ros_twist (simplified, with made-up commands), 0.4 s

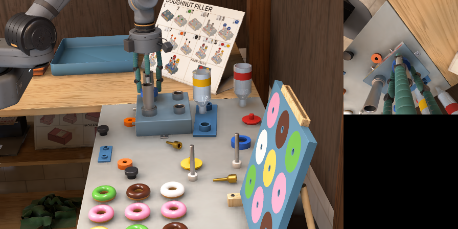R 501 220 85, 0 0 -100, -1 100 0, 56. Camera 553 -1496 764, 1 91 -41, 100 -3 -4

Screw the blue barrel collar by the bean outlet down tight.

twist: {linear: {x: 0.000, y: 0.002, z: -0.003}, angular: {x: -0.02, y: -0.01, z: -2.06}}
gripper: {position: 0.051}
